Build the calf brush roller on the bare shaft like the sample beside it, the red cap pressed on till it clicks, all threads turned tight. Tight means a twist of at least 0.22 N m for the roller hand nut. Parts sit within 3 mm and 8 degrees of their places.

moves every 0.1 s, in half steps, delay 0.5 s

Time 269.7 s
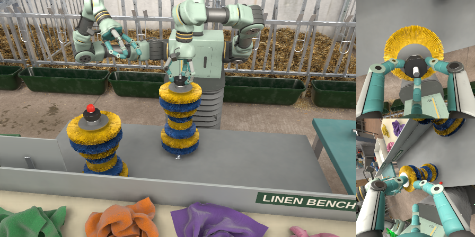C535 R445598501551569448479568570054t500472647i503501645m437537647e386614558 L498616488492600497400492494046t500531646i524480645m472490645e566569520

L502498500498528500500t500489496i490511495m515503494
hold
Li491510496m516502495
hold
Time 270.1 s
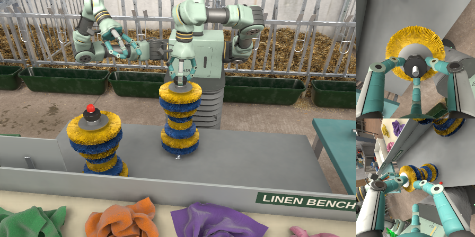C535 R445598501551569448479568570054t500472647i503501645m437537647e386614558 L499616488493600497425496566046t500531646i527484646m474486646e566570519

Lt500488496i489512495m519503494
L504498503498508500500t500480492i479517489m528509488
L504498503498516500500t500473488i471521482m535514481
L504498503498532500500t500472487i471521481m536514480
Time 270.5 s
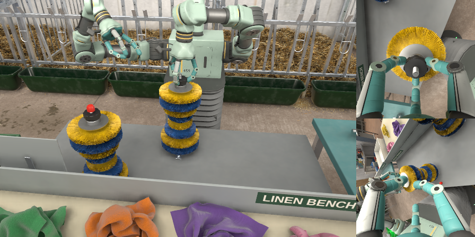C535 R445598501551569448479568570054t500472647i503501645m437537647e386614558 L498616488492600497438497578046t500531646i527486646m473485645e566570519

L504498503496548499500
L504498503494566499500i472523482m537512480
L506498503492584499500i474525482m539510480
L506498503494580499500i477527482m540507479
L502498500496558499500i477532481m540504480
Li478536481m540499481
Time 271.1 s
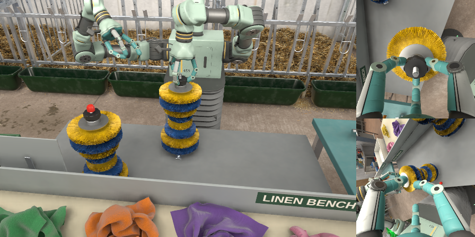C535 R445598501551569448479568570054t500472647i503501645m437537647e386614558 L498616488493600497442498581044t500530646i525485645m473487645e566570519

L500496500498516500500i480539480m541496481
Lt499473487i482541479m541494481
Lt499473487i482542479m542492481
L500496500498504500500t499479492i480533483m535499485
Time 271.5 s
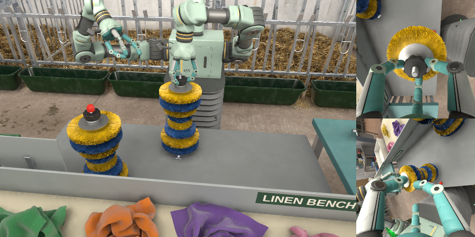C535 R445598501551569448479568570054t500472647i503501645m437537647e386614558 L499617488492600497474501596044t500530645i522477645m472495645e566570519

L500496500500482500500t500493498i493508497m510501497
L500496500502460500500t500501500i501500500m499500500
L500498502502458500500t500502500i502499500m499499500
L502496502t500503500i503498500m498498500
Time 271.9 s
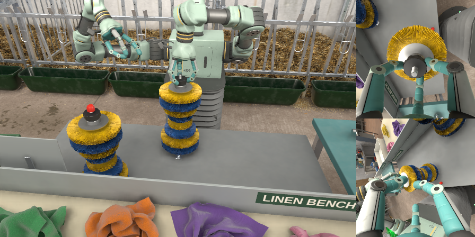C535 R445598501551569448479568570054t500472647i503501645m437537647e386614558 L499617488492600498484501599044t500530645i520476645m472497644e566571519

L502486502t500503500i503497500m498498500
L502472502t500507500i509500501m493492501
L504452503i510503501m495487501
L503436505t500504501i509505501m498488502
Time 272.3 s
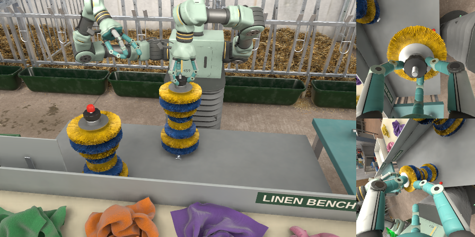C535 R445598501551569448479568570054t500472647i503501645m437537647e386614558 L499616488492600497472501596048t500532646i521476645m470496645e566571519

L503436505
L501444504i503502500
L502464502i502501500m501499500
Li501501500m501499500
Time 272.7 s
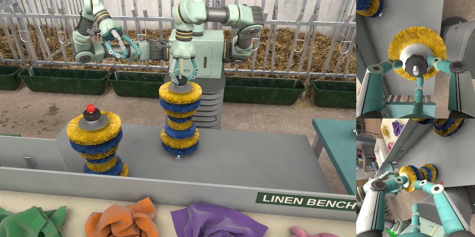C535 R445598501551569448479568570054t500472647i503501645m437537647e386614558 L498614487493600497464500593058t500538646i527475646m465491645e565570520

L504492503
hold
hold
R511512506504504503500t500496500i524515502m507496500 L515492507
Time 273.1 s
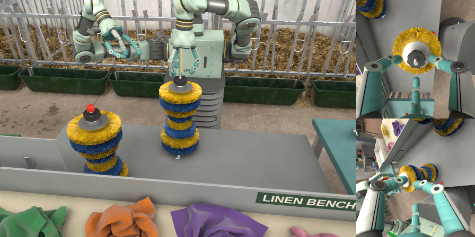C535 R445598501551569448479568570054t500472647i503501645m437537647e386614558 L498605488493600497464500593064t500540647i534479646m464481647e562566524

R519532509508508503500m510494500 L528486511
R534562514515516507500m510494500 L559484523
R547588521519522507500i510506500m510494500 L586484532
R559610525525528510500m510494500 L610486542
R564624526527530511500m510494500 L626486547
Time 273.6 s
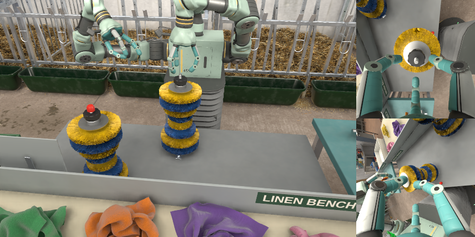C535 R445598501551569448479568570054t500472647i503501645m437537647e386614558 L499604488493600497464500593065t500540647i535480646m465480647e561565525

R566628528528532513500m510494500 L631488550
R566630528528532513500m510494500 L633488550
R566632528528532513500m510494500 L633486550
R566632528528532511500m510494500 L633486550
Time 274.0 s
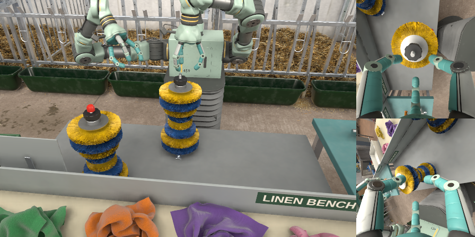C535 R448606502545573449482563575066t500468647i526515647m448530647e386616558 L505602490493600497464500593065t500540647i535480646m465480647e569563525

R566632528530532512500t500501500i499499500m501499500 L627488549
R566632528530532512500t500505499i494497499m504498499 L618488545
R566632528530532512500t500500499i500500501m504498500e569554421 L597490538
R566632528528532511500t500499500i501501500 L574492528
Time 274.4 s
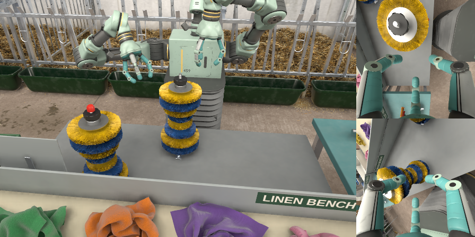C535 R458626506532583454492551586058t500468647i528516646m460523647e388620553 L524600497492600496464501593065t500540647i535480646m465480647e590561529

R566632528528532511500m504498500 L544494518
R564632528528532511500
R562628527528532513500e575558442
R557620524527530511500e573548454
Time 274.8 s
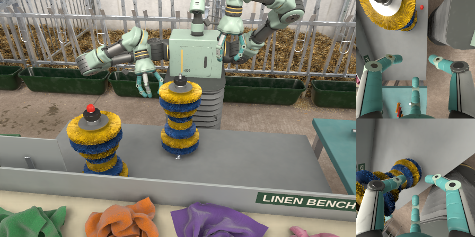C535 R468647510519591463505536593051t500469647i526515646m466519647e395626542 L544599504492600496464501593065t500540647i535480646m465480647e609562536

R547600521521524510500e557536466 L500498502
R536574517515518507500e543530477
R522544512
R511520506504506501500
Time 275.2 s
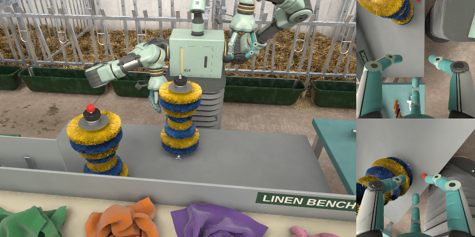C535 R478669515508597476520522596048t500468647i527516646m471517647e407635531 L554598508492600497464500593065t500540647i535480646m465480647e616563541

hold
hold
hold
hold
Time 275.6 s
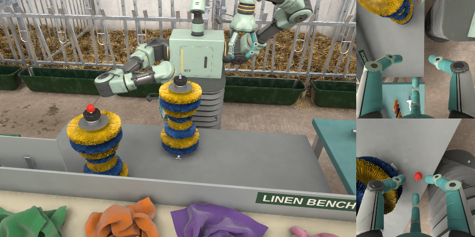C535 R485686518500599488532512594048t500468647i527516646m472516647e417642524 L554598508493600497464500593065t500540647i535480646m465480647e616563541

hold
hold
hold
R498498502 L497498504
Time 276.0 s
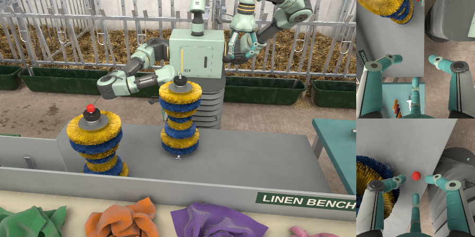C535 R487689519499599490535510593048t500468647i527516646m472516647e419644523 L554598508493600497464500593065t500540647i535480646m465480647e616563541

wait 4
R498510502t500504500i497498500m504498500
R498522502t500505500i496498500
R496538501t500505500i496498500m504497500
R496546501t500505500i496498500m504497500
R498544500t500505500i496498500m504497500
R498536500t500505500i496498500m504498500
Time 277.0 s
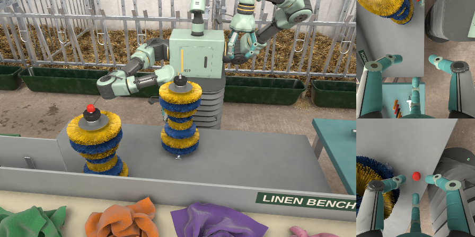C535 R487689519499599490535510593048t500468647i527516646m472516647e419644524 L554598508493600497464500593065t500540647i535480646m465480647e616563541

R500522500t500505500i496497500m504498500
Rt500505500i496497500m504498500
Rt500505500i496497500m504498500
Rt500505500i496498500m504498500
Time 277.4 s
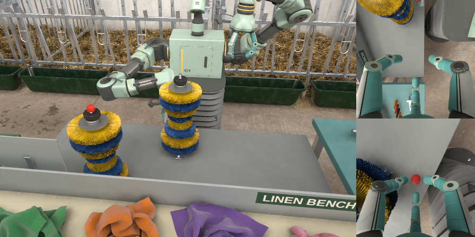C535 R486694519499599490535510593038t500474647i523514646m476514647e418647525 L554598508493600497464500593065t500540647i535480646m465480647e616563541

Rt500505500i496498500m504497500
Rt500501500i499500500m501499500
Rt500511495i487492493m514492493
Rt500521488i475485483m526485482
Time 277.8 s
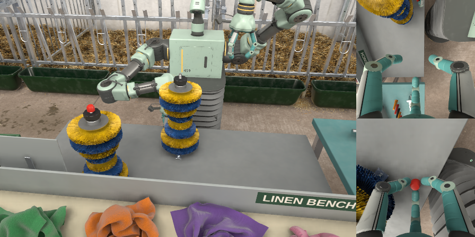C535 R486698518499599490535510593026t500480647i519511646m481511647e418650526 L554598508493600497464500593065t500540647i535480646m465480647e616563541

Rt500528481i467481473m534480472
R500494502t500526483i467482474m532481474
R500480502t500521487i471485479m526483481
R501460506
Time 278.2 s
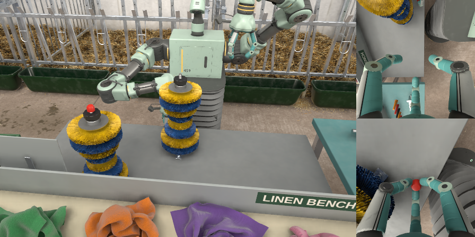C535 R486699519499599490535510593021t500483647i516510647m483510647e417650526 L554598508493600497464500593065t500540647i535480646m465480647e616563541

R500430510500498500500
R501402516500496500500i470486479
R500378522500492500500
R499362528500486500500
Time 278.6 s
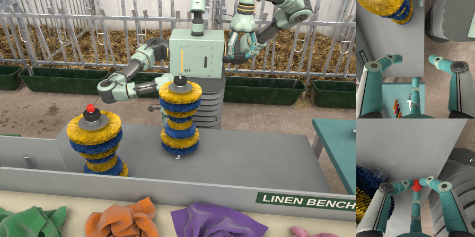C535 R486699519499599490535510593016t500487645i516508646m486510645e417650526 L554598508493600497464500593065t500540647i535480646m465480647e616563541

R498356534500482500500
R498352536500480500500t500523486i468484476m529482478
R500350535500480500500t500524485i466483474m530481476
R501348529502480500500e514392500
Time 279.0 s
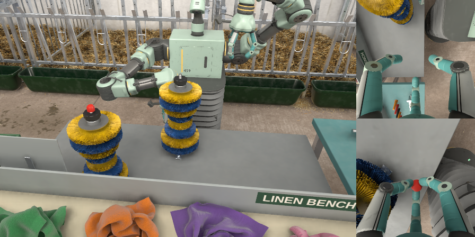C535 R486690519499599490534510593016t500486645i516508646m486509645e418644524 L554598508493600497464500593065t500540647i535480646m465480647e616563541

R505348519502480502500e515390505
R506348509502480502500
R511350494500478500500
R516352480500478500500
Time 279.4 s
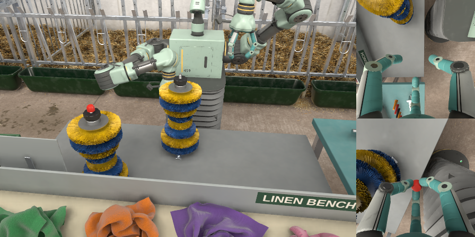C535 R486669524500599489527510596016t500487645i515508646m486509645e419629522 L554598508493600497464500593065t500540647i535480646m465480647e616563541

R523356463500478500500
R526362448500480500500
R530370434500480500500
R532380422498480500500
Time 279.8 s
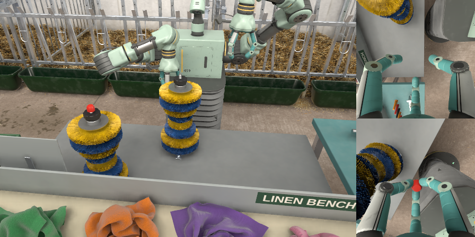C535 R486646527501599490516510598016t500487645i515508646m486509645e422611522 L554598508493600497464500593065t500540647i535480646m465480647e616563541

R539398409498480500500
R542420400498480500500
R544450392498480500500
R544474392498482500500i466484473
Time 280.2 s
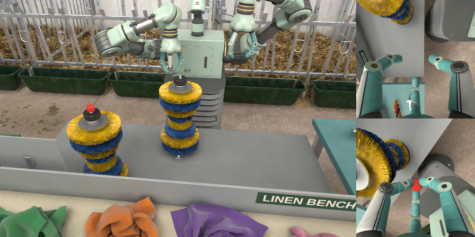C535 R489623522502600490504510599016t500487645i515508646m486509645e425592527 L554598508493600497464500593065t500540647i535480646m465480647e616563541

R537490405498486500500e567496477
R527498428498490500500
R516500456
R507500481498496500500
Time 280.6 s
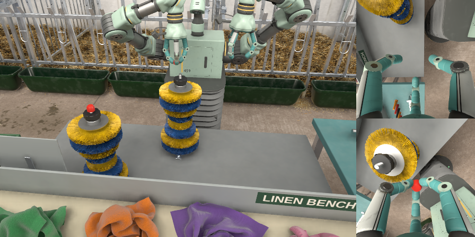C535 R495606509503600491494509599016t500487645i515508646m486509645e433578532 L554598508493600497464500593065t500540647i535480646m465480647e616563541

hold
hold
R498498502
Rm531483476
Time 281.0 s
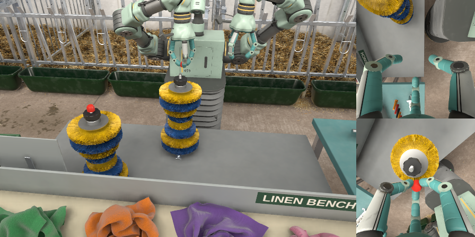C535 R502603493504600491485509598016t500487645i515509645m485509645e444575530 L554598508493600497464500593065t500540647i535480646m465480647e616563541

hold
hold
hold
R492500499
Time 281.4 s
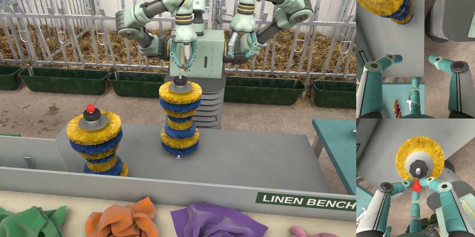C535 R503603491504599491483510598016t500487645i515509645m485509645e446575529 L554598508492600497464500593065t500540647i535480646m465480647e616563541

R483504491498500502500
R476512486
R473518483497500504500
R480522488
R487520494
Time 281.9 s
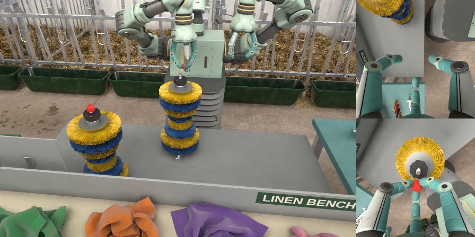C535 R503603490504599491483510598016t500487645i515509645m485509645e446575529 L554598508492600497464500593065t500540647i535480646m465480647e616563541

R494516499
R498508500
R502504502
R503502505
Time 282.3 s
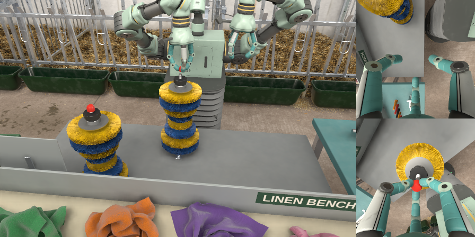C535 R499605488503599490483511598016t500487645i515509645m485509645e444576529 L554598508492600497464500593065t500540647i535480646m465480647e616563541

R499504506
R495500505
R495504503
R500506502
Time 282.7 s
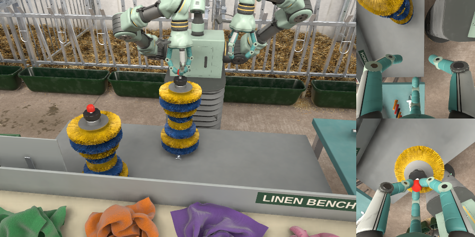C535 R498608487502599489483511598016t500487645i515509645m485509645e443577528 L554598508492600497464500593065t500540647i535480646m465480647e616563541

hold
hold
R500500502
hold
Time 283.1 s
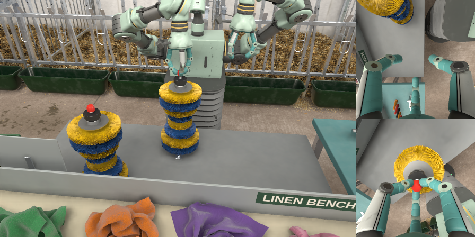C535 R498609487502599490483511598016t500487645i515509645m485509645e443578528 L554598508492600497464500593065t500540647i535480646m465480647e616563541

hold
R500502502
R500506502t501523486m531483477
R500512502
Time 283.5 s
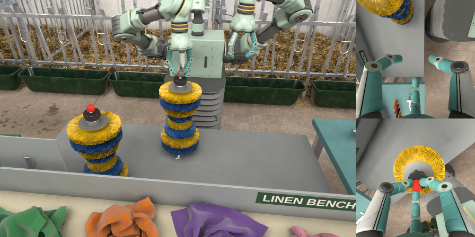C535 R498610487502599489483511598016t500487645i515509645m485509645e442579527 L554598508492600497464500593065t500540647i535480646m465480647e616563541

R500514502
R500518502
R500524502
R500528502t501523486i466485474
R500532502t500525484i468482476m531482476
hold
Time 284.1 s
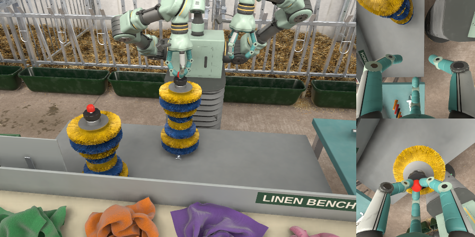C535 R498610487502599489483511598016t500487645i515508645m486509645e442579527 L554598508492600497464500593065t500540647i535480646m465480647e616563541

R500530500
Ri468484477m530484478
L498498500
hold
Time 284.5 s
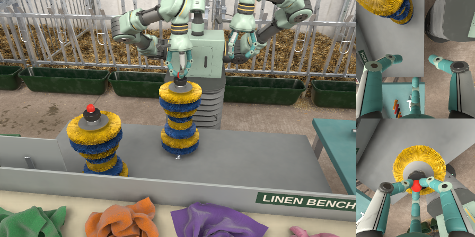C535 R498611487503599489483512598015t500486645i515508645m486509645e441580527 L554598508492600497464500593065t500540647i535480646m465480647e616563541

hold
R498528498
R498530498
hold
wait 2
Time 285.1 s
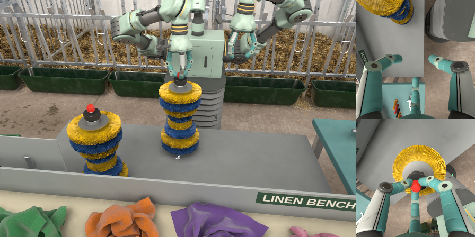C535 R498612488503599488483512598015t500485646i516506644m486506643e441581526 L554598508492600497464500593065t500540647i535480646m465480647e616563541

R498512498t500514493i482491491m516492491
R498498498t500499500i499500500m501500500
R498492498t500498500i501500500m499501500
R498492500502500500500t500497500i501501500m498501500
R500492502506500501500t500497500i502501500m498501500
R499492504512500502500t500492500i505503500m494503500
R501492504516500503500t500492500i507505501m492505501
R501494504518500503500t500493501i505504502m494505502
